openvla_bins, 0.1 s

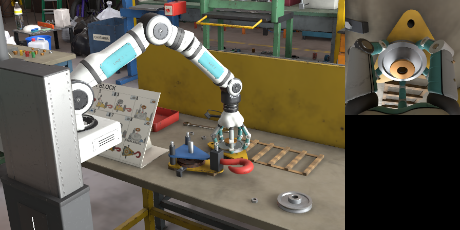R 238 120 1915, 5 93 36, 97 -13 21, 96, tips 0 -59 146, 54 -18 146, 33 44 146, -32 44 146, -53 -17 146. Base. Camera 833, -4 -93 -35

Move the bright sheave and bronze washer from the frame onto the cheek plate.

128 128 128 128 128 128 164 128 126 128 129 128 128 129 130 128 127 130 128 125 127 127 128 128 128
